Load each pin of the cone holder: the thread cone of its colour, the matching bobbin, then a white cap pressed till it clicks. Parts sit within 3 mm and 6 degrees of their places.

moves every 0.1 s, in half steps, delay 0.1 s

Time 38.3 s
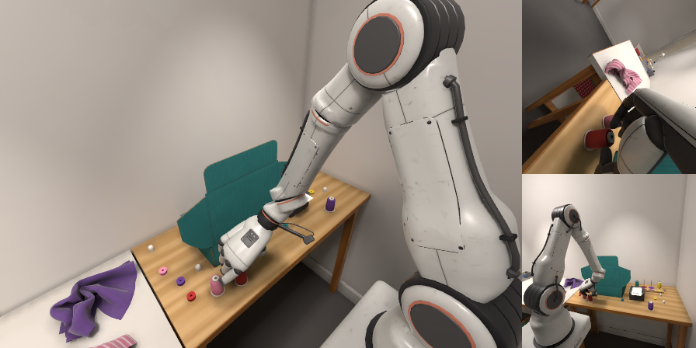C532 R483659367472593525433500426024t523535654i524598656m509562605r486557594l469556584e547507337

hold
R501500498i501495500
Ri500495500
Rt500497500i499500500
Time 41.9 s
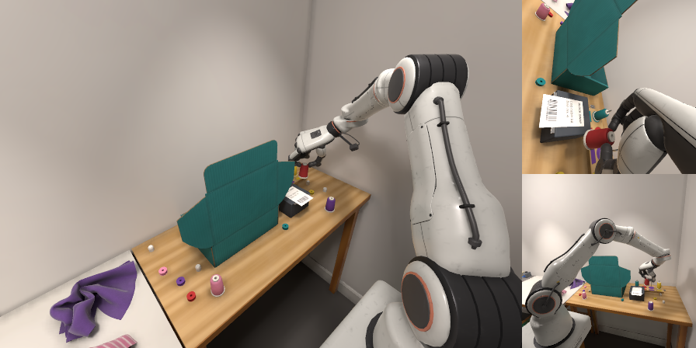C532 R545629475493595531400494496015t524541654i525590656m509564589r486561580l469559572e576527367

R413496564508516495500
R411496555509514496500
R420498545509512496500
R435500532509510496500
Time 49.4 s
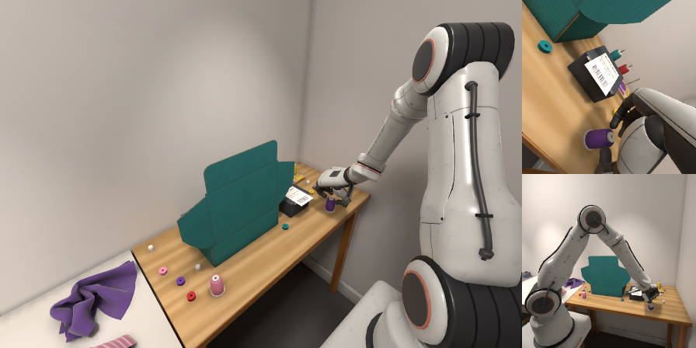C532 R576659452526593527428500569024t524535655i524598656m509562605r486557594l469555585e579515354

Rt500504500i500497500
R498500499t501506500i501495500
Ri501495500
Rt500503500i500495500
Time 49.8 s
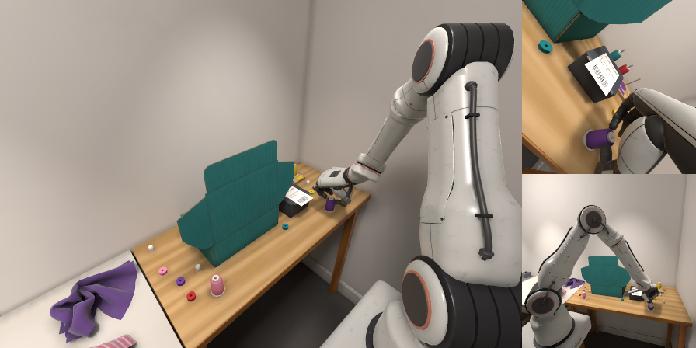C532 R576659452526593527428500569018t524539655i524594657m509562605r486557594l469555585e579515354

R501498498i500495500
Rt499497500i500499500
Rt500500499i501498499m500500498r500500498l501501498
Rt501504498i501496498m500499495r500500496l501501496
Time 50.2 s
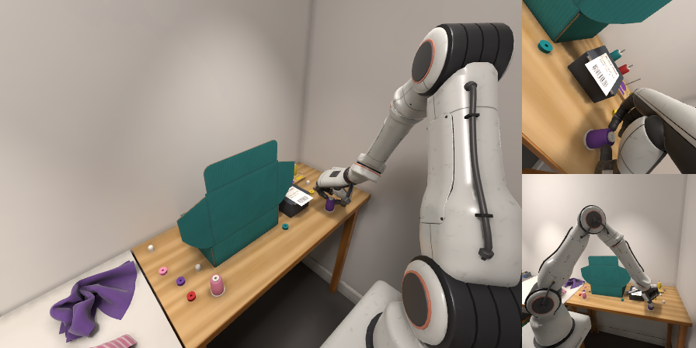C532 R576659452526593527428500569017t524538655i524591657m509562605r486557594l469555585e579515355

R499488497i501495497r500500496
R498476499t501506499i501494498m500500495r500500496l501501496
R497464501500498500500t500506499m500500495r500500496l501501496
R494456506498496499500m500500496r500500496
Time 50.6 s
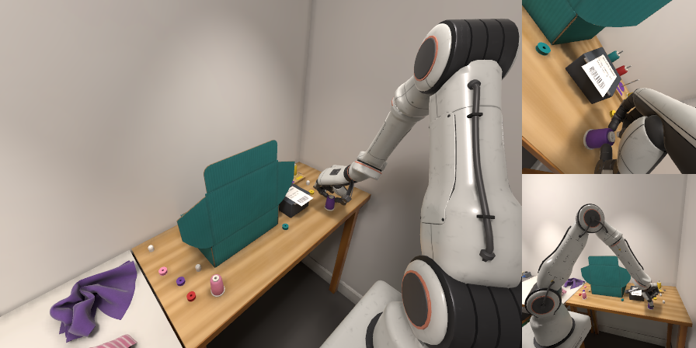C532 R576656452525593527428500569015t525540654i525590656m509562599r486557589l470556579e578514353

R486448515500492500500m500500496r500501496l500501497
R477444526500490500500m500500496r500501496l500501497
R464444539500488500500m500500496r500501496l500501497
R457444551500484500500m500501496r499501496l500501497
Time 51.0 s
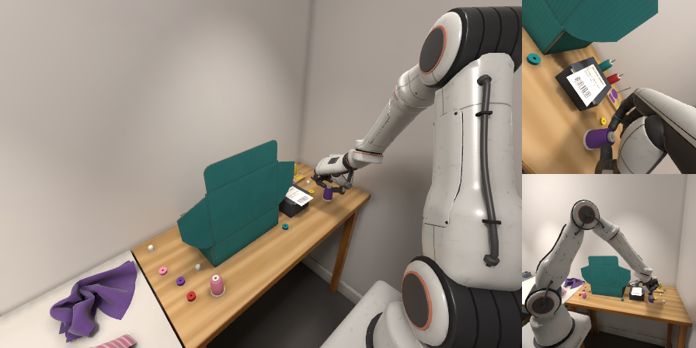C532 R570643458524593529423500563014t524540655i525590656m509562593r486558583l470558575e576510349

R449448560500482500500
R443454566500482500500m500502498r499502498l500501498
R440458569500482500500
R438464572499480502500
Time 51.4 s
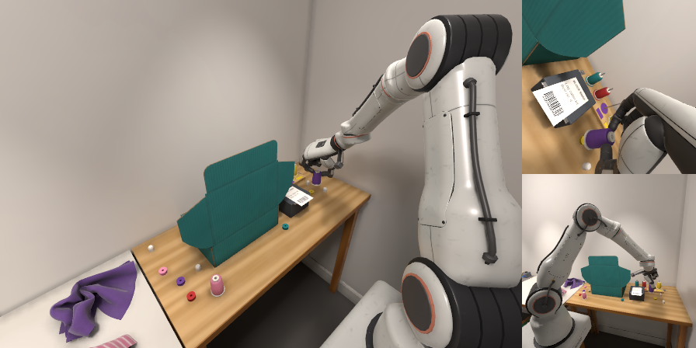C532 R558634472520593532415501552016t524540655i525590656m509564589r486560580l469559572e573514354

R437468574501480503500r500502499
R436474573502480501500
R437476574503478502500
R437482574503478502500
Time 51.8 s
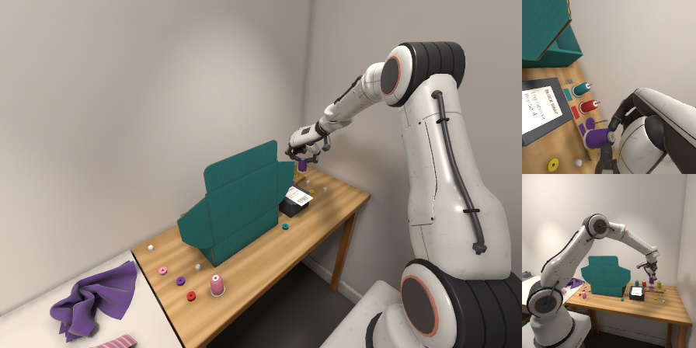C532 R544628489515593534407501538016t524540655i525590656m509564589r486561579l469559572e569524365

R439488571502480504500
R444494564501482503500
R457502551502484501500
R470510533503486502500
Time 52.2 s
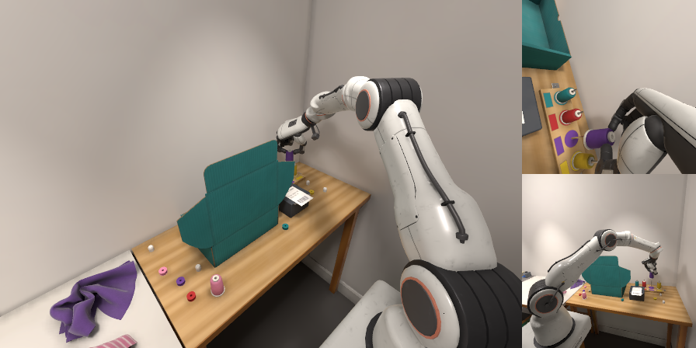C532 R533627502511593535404502526016t524540655i525590656m509564589r486561579l469559572e567537374

R483516515
R494518506503496502500
R500510500
R501502498
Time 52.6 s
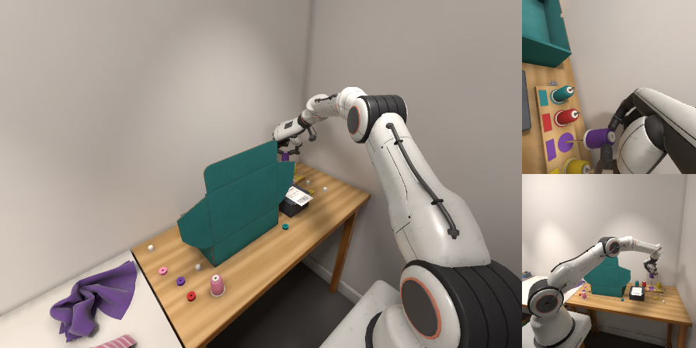C532 R530631506509593536402501521016t524540655i525590656m509564589r486561579l469559572e565546379

hold
hold
R500504496
R500512496
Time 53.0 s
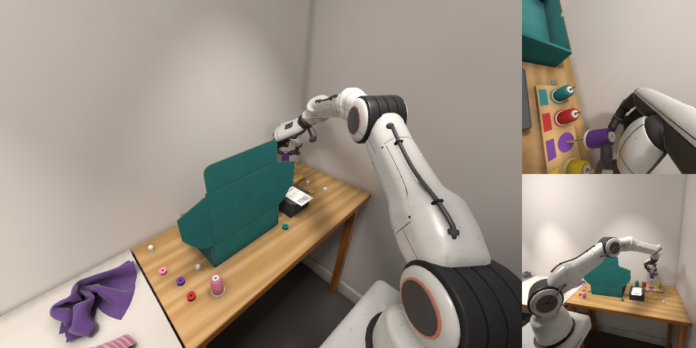C532 R530631505508593537402500521016t524540655i525590656m509564589r486561579l469559572e565546379

R500516496
R499518497
R499524497
R499534497
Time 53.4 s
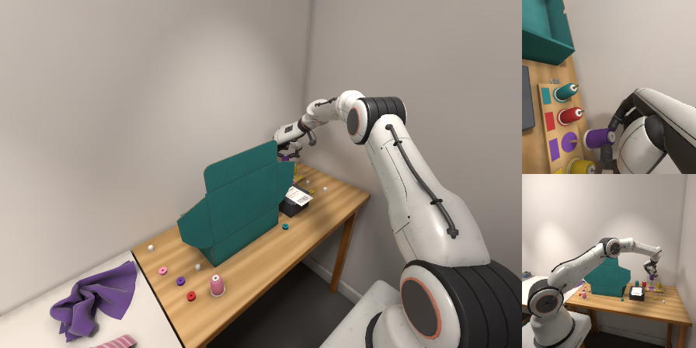C532 R530635505508593537402500521016t524540655i525590656m509564589r486561579l469559572e565547380

R499552497
R499564497
R499562497
R501550498
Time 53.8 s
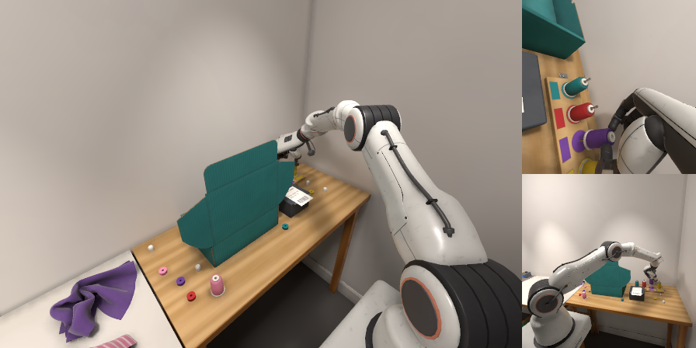C532 R530647505508593536402501521016t524540655i525590656m509564589r486561579l469559572e565552382

R499536497
R499522497
R499508497
hold
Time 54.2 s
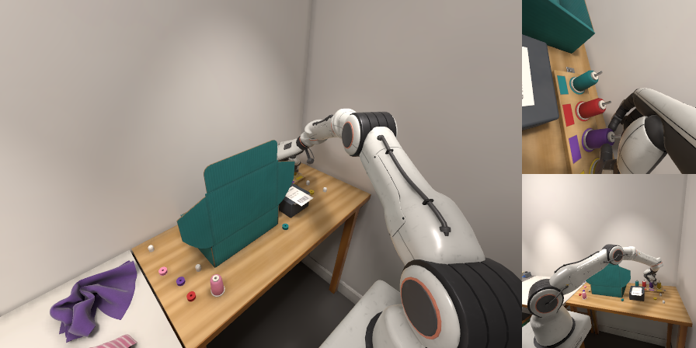C532 R530655506508593537402500521016t524540655i525590656m509564589r486561579l469559572e565557383

hold
R499496497t501503499i500497499
Rt501500500i500499500
Rt500499500i500501500
Rt499498500i500502500
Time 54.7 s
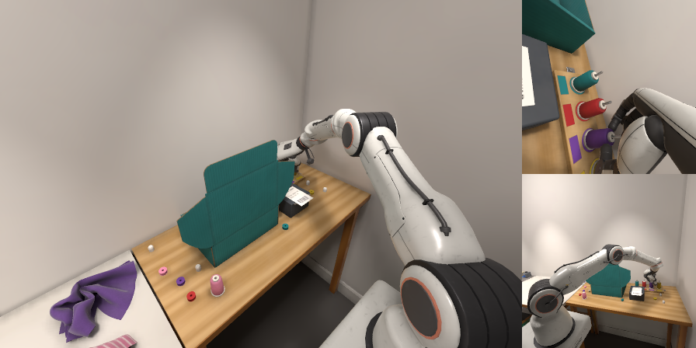C532 R530655506508593537402500521016t524540655i525590657m509564589r486561579l469559572e565557383

Rt499498500i500502500
R499494497t500497500i500503500
R499484497t499495500i499506500m500499506r500498505l501498505
R499472497t500498500m500499508l500498504
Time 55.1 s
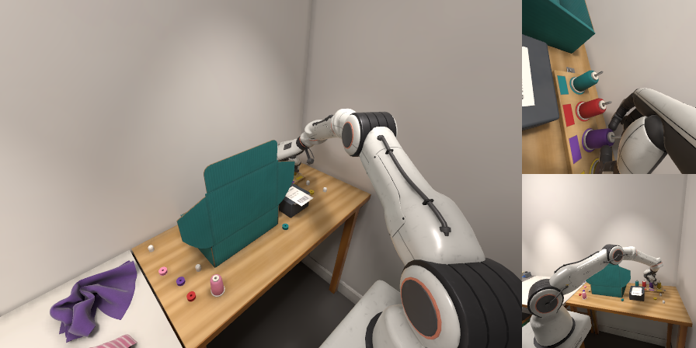C532 R530654506508593537402500521020t524537655i525593657m509564589r486561579l469559572e565556383

R500452496m500500508r500497509l501497508
R500434493m500500508r500499506l501499504
R497414479497498498500m500499507r500500505
R489408460492496497500m500499505r500500503l500500502
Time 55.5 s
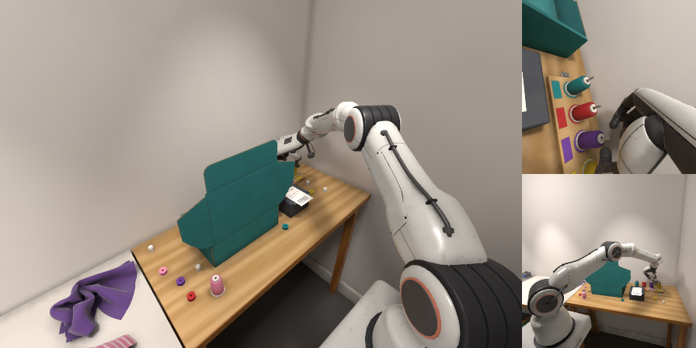C532 R530645505508593537402500521025t524535655i524598657m509563600r486558589l469556580e565551381

R478412444490496496500m500499503r500500503
R468420430489494495500r500500503l500500502
R459432422490492496500r500499502l501500502
R451440420490492496500l501500502
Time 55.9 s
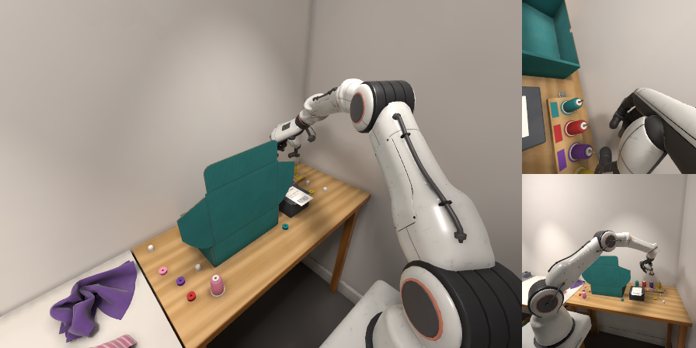C532 R525625492509594532401504517024t524535655i524598657m509561605r486558593l469556582e563532371

R447448419492492497500l501500502
R439454420494490499500
R435458419496490500500
R430462419496490502500
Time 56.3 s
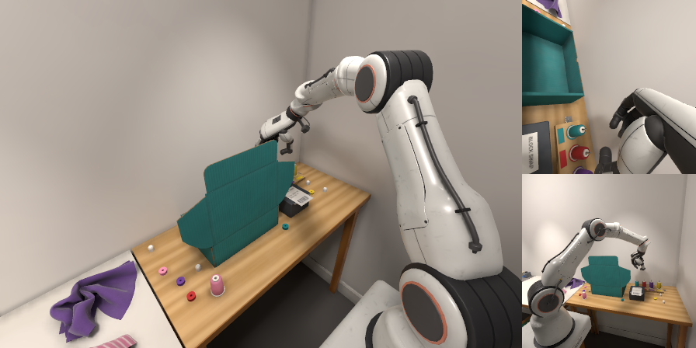C532 R514616477509595529401506511024t524535655i524598657m509561605r486557594l470556584e560523363

R427466421498490503500
R426470423499490506500
R424472425499488506500
R424474425500488507500
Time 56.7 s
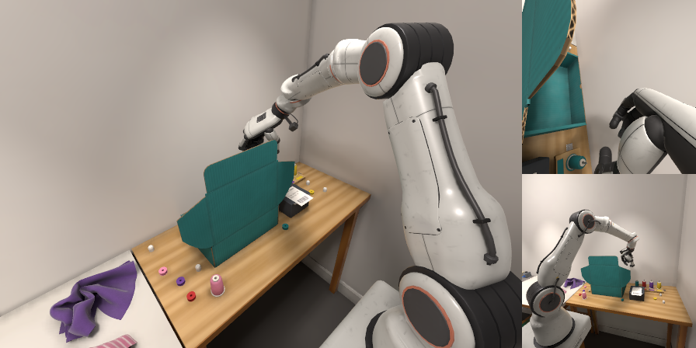C532 R499609461505596529400504504024t524535655i524598657m509561605r486557594l470556584e556513351

R422476425502490508500
R422478428501490510500
R424480429503488511500
R422480428503490511500
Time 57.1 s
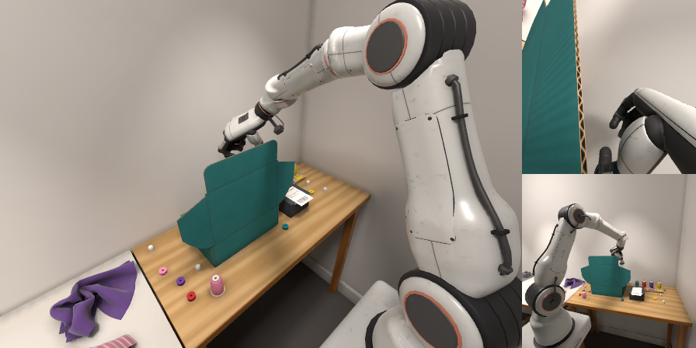C532 R482604445498595531400499496024t524535655i524598657m509561605r486557594l470556584e553508342

R423480426503490514500
R423480426503490514500
R423482426503492514500
R425484427503492514500
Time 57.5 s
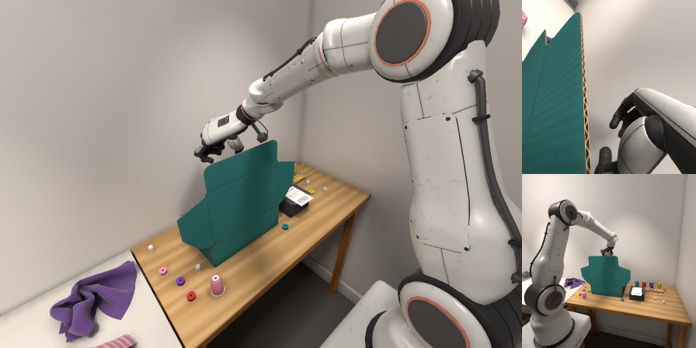C532 R464600430487593533401491488024t524535655i524598657m509561605r486557594l470556584e552504333

R426486426503492514500
R427486424505492515500
R428486422504494517500
R429490421502496515500
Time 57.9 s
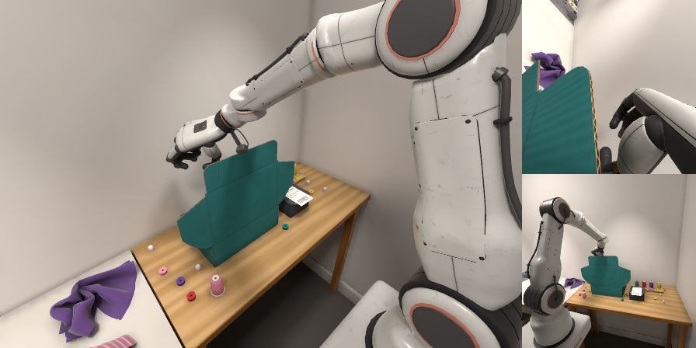C532 R447597414477591535403482483024t524535655i524598657m509561605r486557594l470556584e551502326

R432494420503496514500
R433498418503496514500
R440502415501498513500
R442510412500500512500
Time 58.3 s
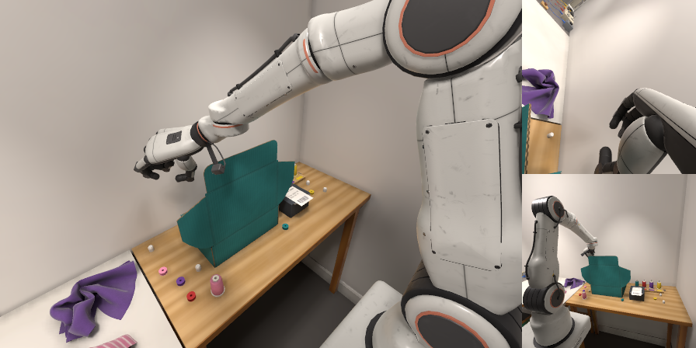C532 R431595396467587537406473480024t524535655i524598657m509561605r486557594l470556584e549500320

R448522409500502507500
R457534410500504504500
R471544411497504501500
R482554416495504497500
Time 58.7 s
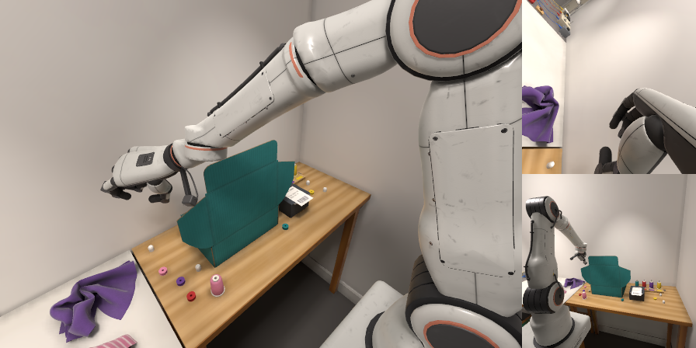C532 R419600377464585537407468482024t524535655i524598657m509561605r486557594l470556584e546500315

R491560424494504494500
R501566430494504494500
R511570436494506491500
R520576442493506489500
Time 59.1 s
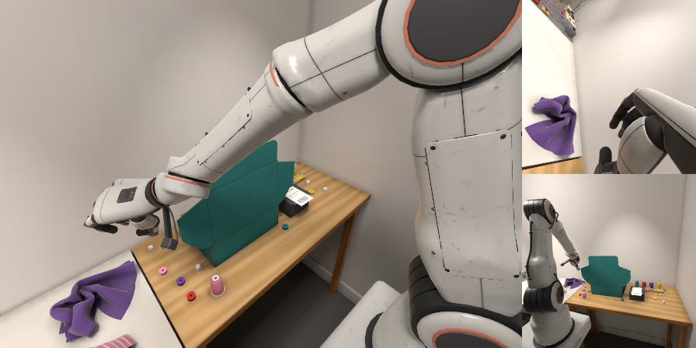C532 R416613360469588535405472486024t524535655i524598657m509561605r486557594l470556584e542501313

R525578449494506487500
R530576460496508488500
R541578469496508488500
R548578480499510487500
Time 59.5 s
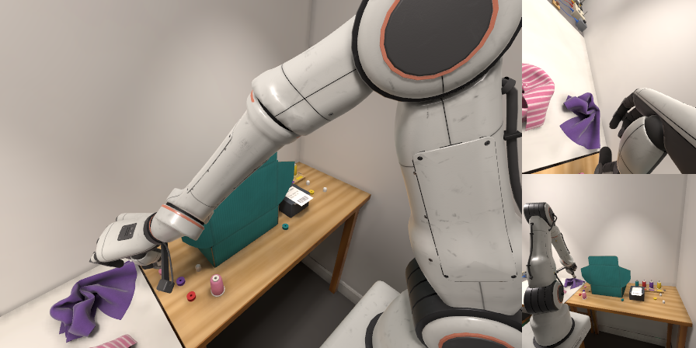C532 R421631349479592533402481492024t524535655i524598657m509561605r486557594l470556584e536503311

R555578494501514487500
R563576504502516485500
R568568516506516487500
R571564526508516486500
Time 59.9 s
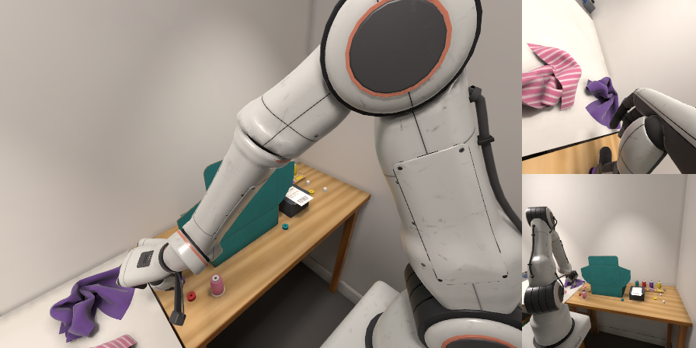C532 R433648347492594534400491502024t524535655i524598657m509561605r486557594l470556584e530506312

R565552531508514486500
R553538528508512491500
R535528519506508494500
R516522508
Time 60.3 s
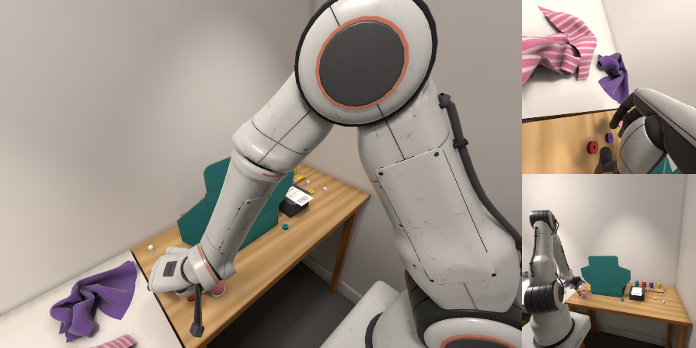C532 R448661353504592540401499513024t524535655i524598657m509561605r486557594l470556584e524510314

R503510502
hold
hold
R502498501
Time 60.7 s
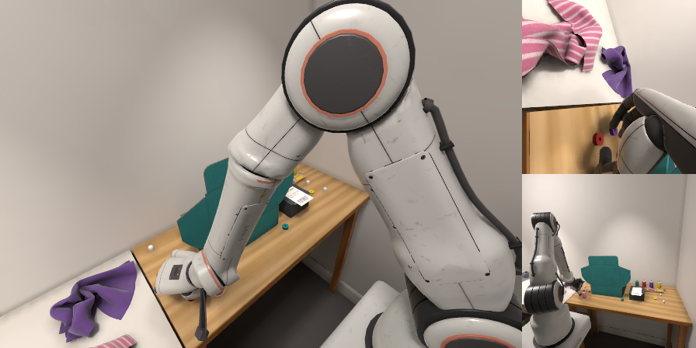C532 R449663354505591540401500513024t524535655i524598657m509561605r486557594l470556584e523510314

R502500501t500504500i500497500
R501510503t500503499i500498499m500500499
R501520503t500502500i500498500m500501500
R502526504i500498500
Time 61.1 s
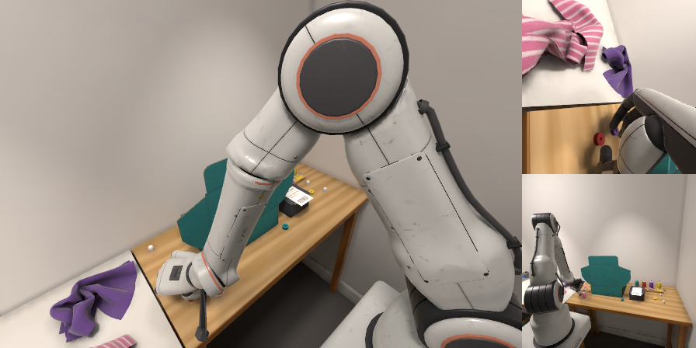C532 R449665354505591540401500513020t524538654i524596656m509561605r486557594l470556584e522511315

R503524502500500500500t500502499i500496499m500500497r500501497l500500498
R503518499t500499500i500499500m499500500r500500501l500499500
R503512499t501500500i500501500r500500501
R503506499t500500501m500500502
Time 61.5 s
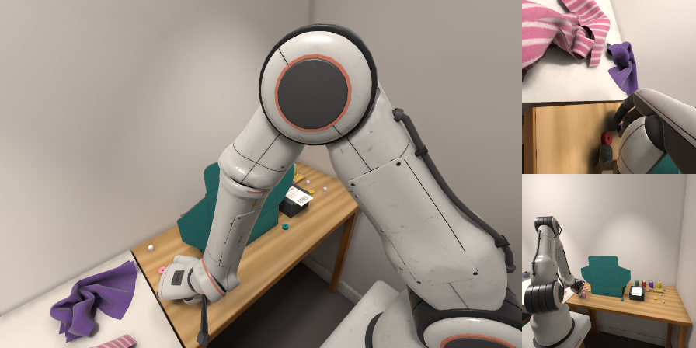C532 R449670354505591541401500513018t524538654i524593656m509562604r486557593l470555584e518514316

hold
Ri499502502
hold
Rt501503501i500499502
R503502499t501505500i500496501
R503500499
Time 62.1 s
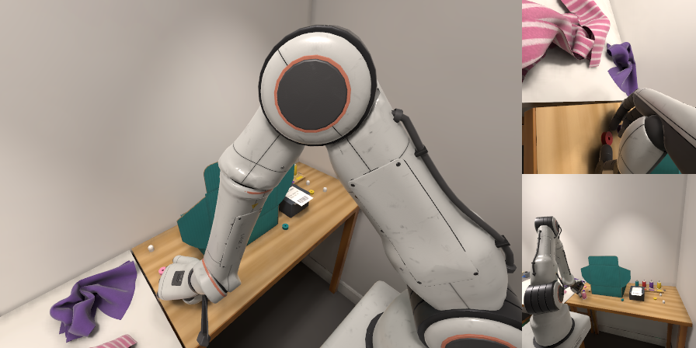C532 R449670354505591540401499513015t524541655i524592656m509562605r486557594l470555584e518515316

R504502500t500503500i500495500
Rt500502500i501495500
Rt500502500i501495500
Rt500499500i500499500
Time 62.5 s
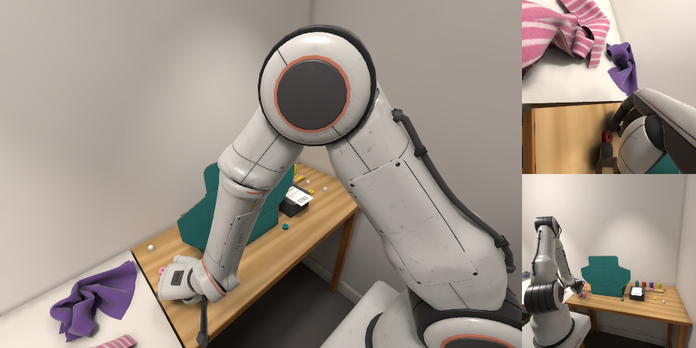C532 R448670354505591541401499513010t524544655i525588656m509562605r486557594l470555584e518515316

Rt500500499i500499499r500500499
R506500499t500503498i500497498m500500496r500501496l500501497
R506490499t501505498i501495498r500500496l501501496
R499478497m500500495r500500496
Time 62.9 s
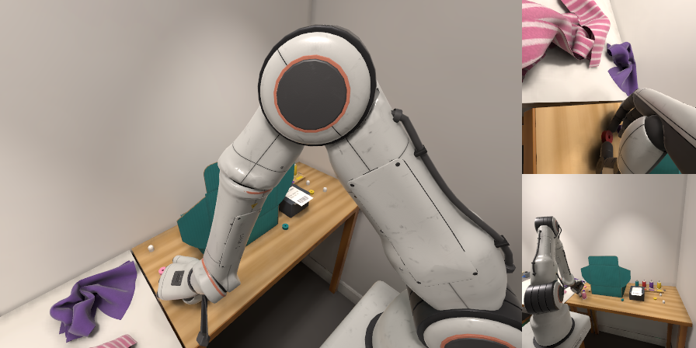C532 R449670354505591540401500513009t524544654i525587655m509562603r486558591l469556582e518515316

R484464492498494503500t500503499i500497500m500500495r500500496l501501496
R466454483497486508500t500502500i500499501r500500496
R453440478497482512500i500498500m500500496r500501496l500501497
R444428477496478514500m500500496r499501497l500501497
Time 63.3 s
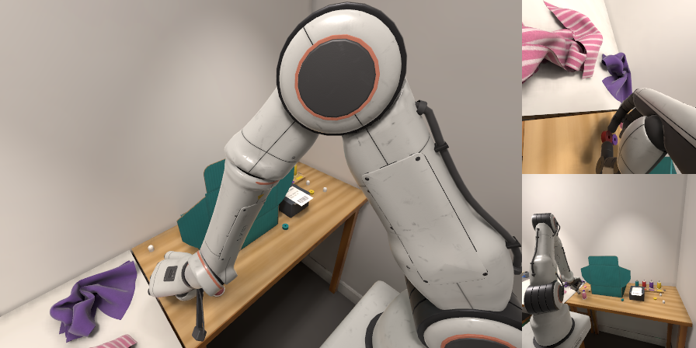C532 R443662352499592540400496507009t524545654i525587657m509562597r486557586l470557578e522511315

R443416481496478514500t501503498i501496498m500501496r499501497
R445410489498478515500t501504498m500501496r499501497l500501497
R449406499502478515500t501505498i501496498m500501497r500501497
R457406509504480517500i500495498m500501497r500502498l500501498
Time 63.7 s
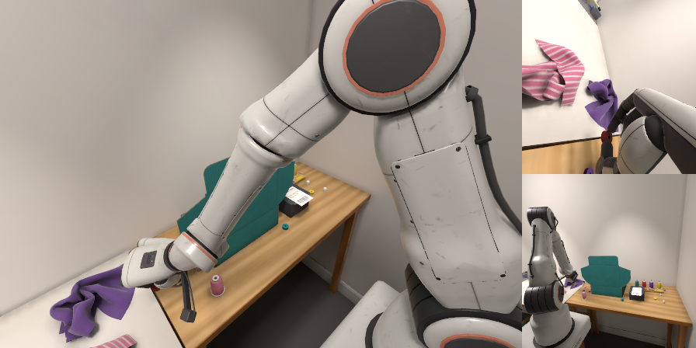C532 R430644348483591538401486490009t525545654i525586656m509563592r486559582l469558574e530506313

R463404517504482517500r500502498
R471406524505482515500t500506498
R476406535506484513500i501495498r500501499
R482408543507486511500
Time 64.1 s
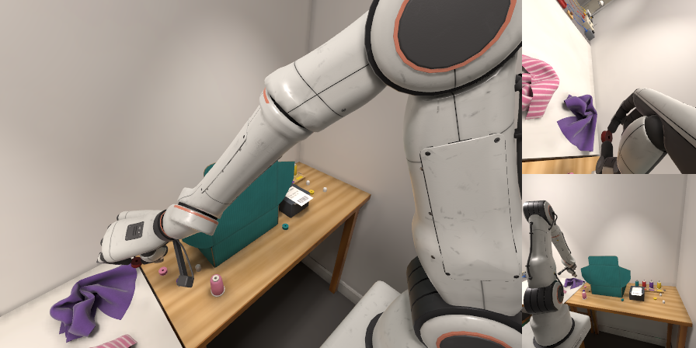C532 R421624352469587539406477476009t525545654i525586656m509564589r486560580l469559573e539502312

R492410551508488510500
R499414558508488510500
R509420569507490507500
R521430577507492504500
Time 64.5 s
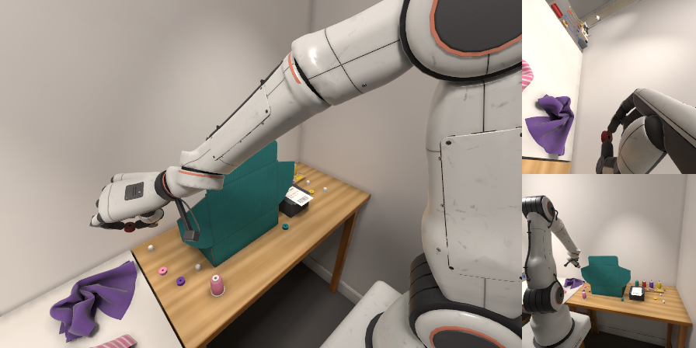C532 R419604364459582541410472466009t524545654i525586656m509564589r486561580l469559573e547499312

R531442583504494500500
R541450589503496495500
R551464593503498492500
R554476590501500491500
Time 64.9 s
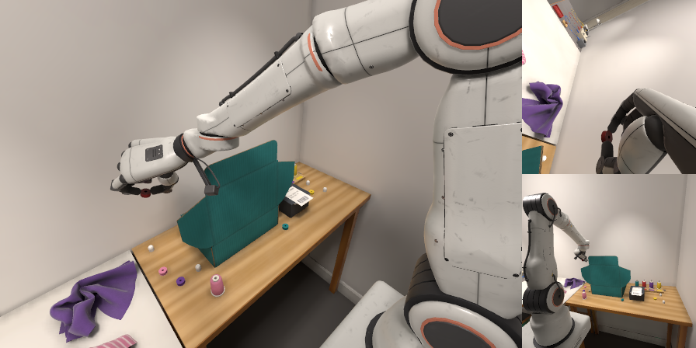C532 R427592385458581542412475461009t524545654i525586656m509564589r486561580l469559573e552499316

R560488589497502489500
R564494587499504487500
R567500585499506487500
R570504584497508486500
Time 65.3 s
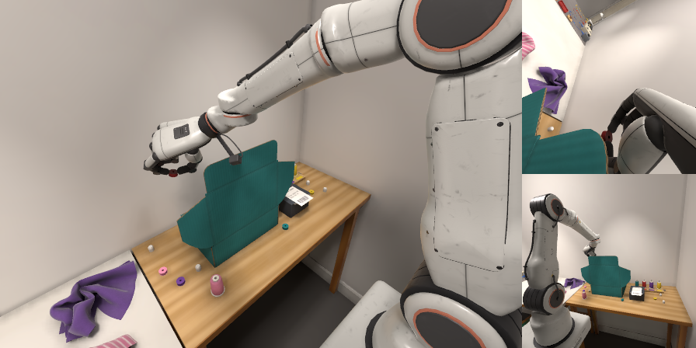C532 R439590402465584541410481462009t524545654i525586656m509564589r486561580l469559573e552499320

R570506581496510488500
R570510581496510488500
R572512578496510488500
R573514576496512488500
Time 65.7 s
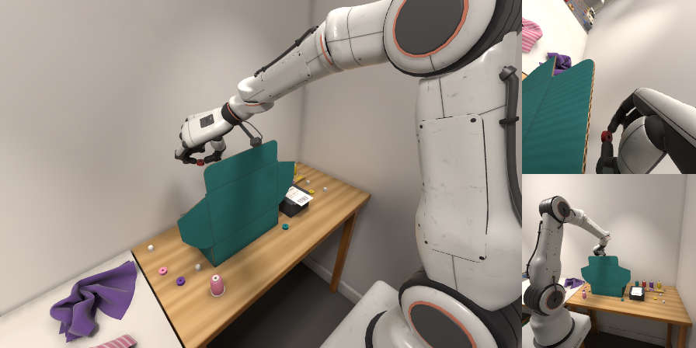C532 R455593420475588540406487468009t524545654i525586656m509564589r486561580l469559573e553501327

R573516576496512488500
R573518576496512488500
R574520574496514491500
R574520574496514491500
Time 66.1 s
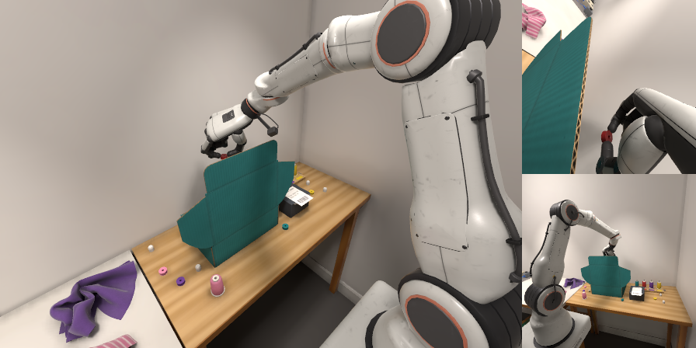C532 R473598439487592537402495478009t524545654i525586656m509564589r486561580l469559573e554506338

R572522573496514491500
R572526573498514492500
R570530572499514494500
R569530571499514494500
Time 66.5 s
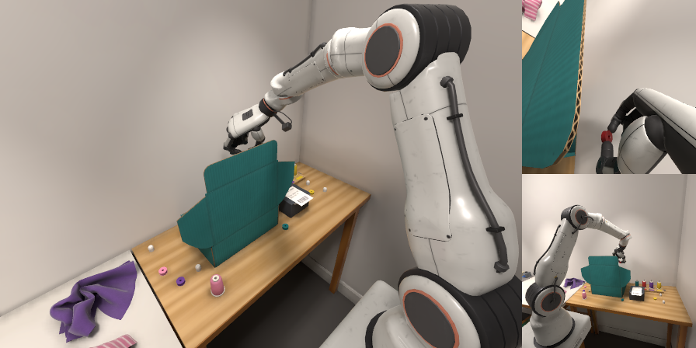C532 R489603455495593535401499488009t524545654i525586656m509564589r486561580l469559573e555511348

R568534573500514496500t501505499
R567538575502514497500
R562544574503514499500
R559548572504514500500t501506498
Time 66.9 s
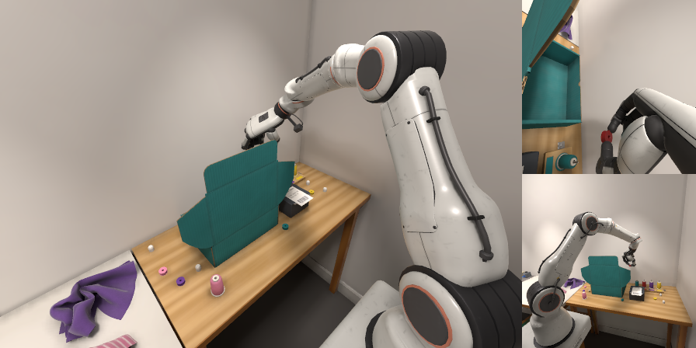C532 R502611470500594535400501497009t524545655i525586656m509564589r486561580l469559573e557517356

R554554572506514499500
R548558570507514500500
R540566568509512501500
R532572558509510501500
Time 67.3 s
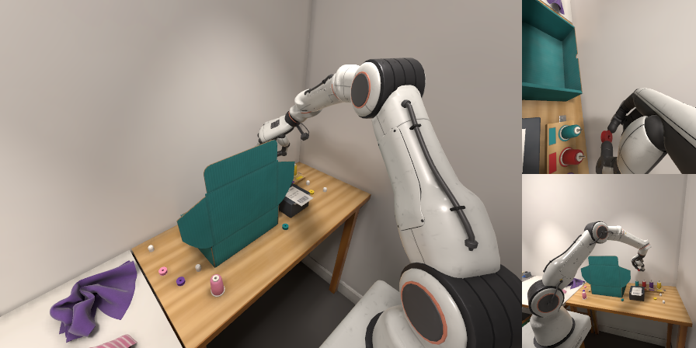C532 R514623486504593536400501508009t525545655i525586656m509564589r486561580l469559573e560527367

R520572540509508501500
R510564522
R502546508504502500500
R497530501
